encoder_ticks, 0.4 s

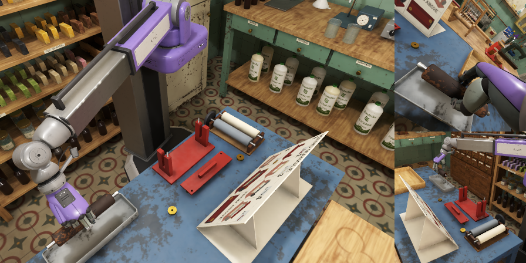R joints 79 84 271 32 -74 -75, 285 -738 133, -6 2 -100, 98 -18 -7, 34, tips 14 22 122, 24 70 123, 6 71 123, -8 29 64, -17 31 56. Torso joints 693. Base. Camera 729 -875 852, -36 60 -72, 85 53 2
2952,3009,271,2414,1204,1196,34,14,22,122,24,70,123,6,71,123,-8,29,64,-17,31,56,693,0,0,2048

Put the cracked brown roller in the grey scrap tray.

2954,2972,278,2421,1236,1172,19,18,54,109,21,52,118,5,55,117,-8,29,63,-17,31,58,694,0,0,2048
